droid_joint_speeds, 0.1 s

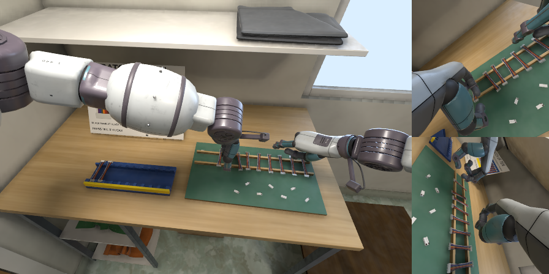R joints 122 77 -125 121 37 -19 18, 643 -324 93, 41 -10 -91, 57 80 18, 0, tips 44 96 117, 40 136 149, 7 50 80. L joints 116 23 -111 111 60 -69 89, 616 -75 77, -24 4 -97, -96 14 25, 9, tips 24 -37 133, 26 -79 135, 9 -54 93. Torso joints 469. Base. Head 0 46. Camera 203 0 630, 70 0 -72, 0 -100 0

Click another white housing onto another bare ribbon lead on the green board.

[0.06, 0.01, -0.02, 0.02, 0.07, -0.01, -0.06, 1.00, 0.000, 0.000, 0.000, 0.000, 0.000, 0.000, 0.000, 0.000, 0.000, 0.12, 0.05, -0.09, 0.10, 0.12, 0.51, -1.13, 0.92, 0.000, 0.000, 0.000, 0.000, 0.000, 0.000, 0.000, 0.000, 0.000, -0.012, 0.000, 0.000, 0.00, 0.00, 0.00]
